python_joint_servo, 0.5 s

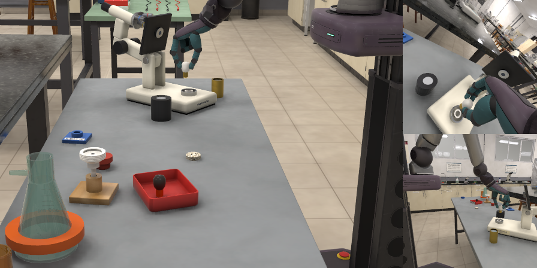R joints 51 44 19 121 17 -24 -28, 451 -235 131, 3 -2 -100, 85 -52 4, 17, tips 16 30 124, 24 61 125, 7 62 125, -10 42 56, -22 42 51. Torso joints 776. Camera 786 1499 529, -20 -92 -33, -98 21 1
arm.servo_j([0.889, 0.776, 0.340, 2.116, 0.297, -0.425, -0.492])
arm.gripper.move(0.017)
arm.move_thumb(0.016, 0.030, 0.124)
arm.move_index(0.024, 0.061, 0.125)
arm.move_middle(0.007, 0.062, 0.125)
arm.move_ring(-0.010, 0.042, 0.056)
arm.move_little(-0.022, 0.042, 0.051)
torso.move(0.776)

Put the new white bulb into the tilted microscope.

arm.servo_j([0.898, 0.864, 0.312, 2.084, 0.283, -0.445, -0.487])
arm.gripper.move(0.002)
arm.move_thumb(0.017, 0.047, 0.119)
arm.move_index(0.022, 0.054, 0.122)
arm.move_middle(0.006, 0.052, 0.121)
arm.move_ring(-0.011, 0.042, 0.057)
